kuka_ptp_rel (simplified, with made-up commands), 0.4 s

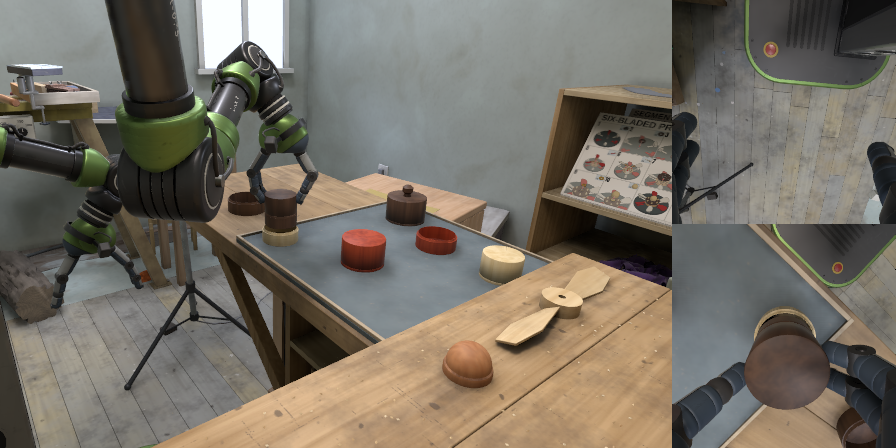R joints -47 5 108 -41 -108 -104, 405 27 901, -1 2 -100, -72 70 2, 53, tips 0 -34 144, 12 36 146, -12 36 146. L joints 1 -40 109 0 -108 -1, 101 222 699, 0 0 -100, -100 0 0, 126, tips 0 75 145, 12 -74 147, -12 -74 147. Torso joints 653. Base. Camera -68 -714 1196, 59 72 -37, 78 -62 4

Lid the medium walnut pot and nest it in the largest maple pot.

R: PTP_REL {A1 0.21, A2 -0.82, A3 -0.12, A4 1.01, A5 1.97, A6 -0.47}
R: GRIP(37.9)
